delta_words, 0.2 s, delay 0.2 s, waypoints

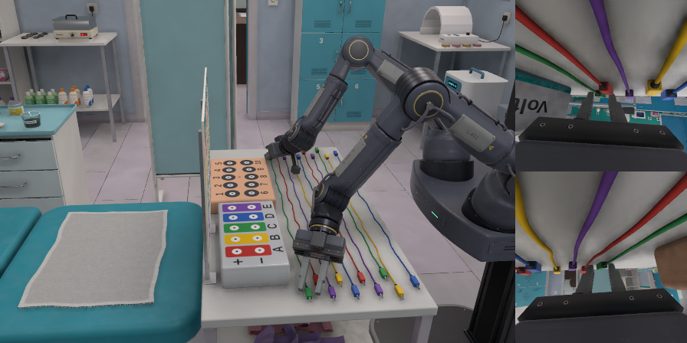R 56 654 1527, -40 57 71, -87 0 -49, 26. L 120 654 801, -27 57 -77, 94 0 -33, 27. Base. Camera 672, 0 43 90, 100 -1 0

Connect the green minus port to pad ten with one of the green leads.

R right 0 tipaway 0 close 26 L right 0 tipaway 0 close 27 B500500500
